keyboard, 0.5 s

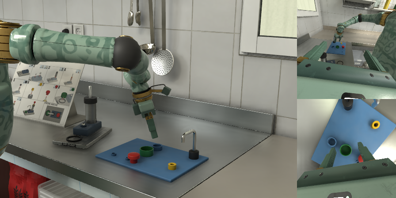R 20 444 1332, 27 96 3, 12 0 -99, 65. L -494 196 1589, 80 7 -60, -61 12 -79, 110. Base. Camera 546, 0 24 97, 100 -1 0

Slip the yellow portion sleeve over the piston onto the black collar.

R> d40 f28 s90 i1 q9 l4
